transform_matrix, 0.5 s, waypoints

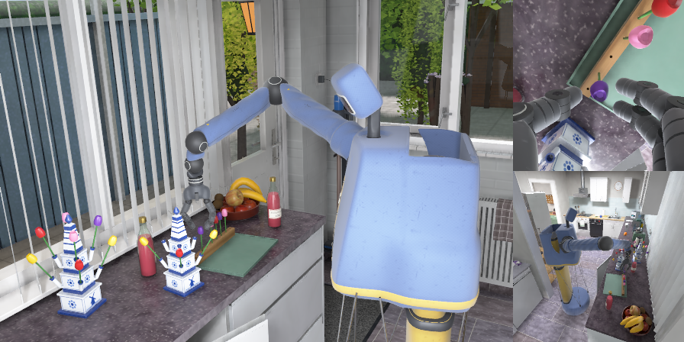R 774 -262 1107, 0 -1 -100, -93 -37 1, 38, tips 0 -31 176, 15 30 178, -15 30 178. Base. Camera -47 1626 1950, 27 -92 -29, -96 -27 -5
matrix: 0.375 -0.927 -0.004 0.774 -0.927 -0.375 -0.010 -0.262 0.007 0.007 -1.000 1.107; gripper: 0.038; thumb: 0.000 -0.031 0.176; index: 0.015 0.030 0.178; middle: -0.015 0.030 0.178
base: 0.000 0.000 0.000

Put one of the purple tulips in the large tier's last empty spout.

matrix: 0.374 -0.927 -0.001 0.775 -0.927 -0.374 -0.008 -0.261 0.007 0.004 -1.000 1.085; gripper: 0.013; thumb: 0.000 -0.017 0.174; index: 0.015 0.015 0.177; middle: -0.015 0.015 0.176
